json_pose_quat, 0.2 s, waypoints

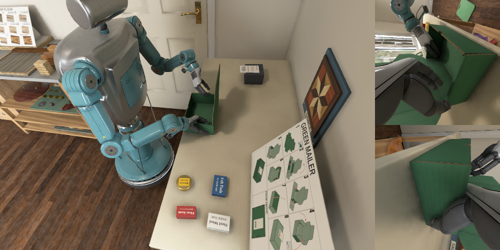R 534 -103 766, 75 -3 -67, 5 100 0, 5, tips 13 37 123, 21 56 124, 4 58 125. L 505 124 835, 65 5 -76, -8 100 -1, 36, tips 15 -20 124, 22 -71 126, 4 -72 125. Base. Camera 666 -751 1561, -22 63 -74, 97 23 -10
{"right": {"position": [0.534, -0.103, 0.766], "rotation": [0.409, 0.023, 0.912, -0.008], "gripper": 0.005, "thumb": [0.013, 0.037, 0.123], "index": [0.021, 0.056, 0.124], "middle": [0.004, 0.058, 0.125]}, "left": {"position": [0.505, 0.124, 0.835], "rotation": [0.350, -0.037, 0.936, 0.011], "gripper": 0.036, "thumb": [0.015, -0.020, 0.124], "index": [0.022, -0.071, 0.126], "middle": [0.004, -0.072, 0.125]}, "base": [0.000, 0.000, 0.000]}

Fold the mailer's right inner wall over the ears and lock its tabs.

{"right": {"position": [0.535, -0.103, 0.757], "rotation": [0.415, 0.019, 0.910, -0.009], "gripper": 0.000, "thumb": [0.017, 0.053, 0.118], "index": [0.020, 0.048, 0.121], "middle": [0.004, 0.054, 0.123]}, "left": {"position": [0.495, 0.128, 0.860], "rotation": [0.265, -0.091, 0.960, -0.008], "gripper": 0.041, "thumb": [0.015, -0.018, 0.124], "index": [0.022, -0.074, 0.126], "middle": [0.004, -0.074, 0.125]}}
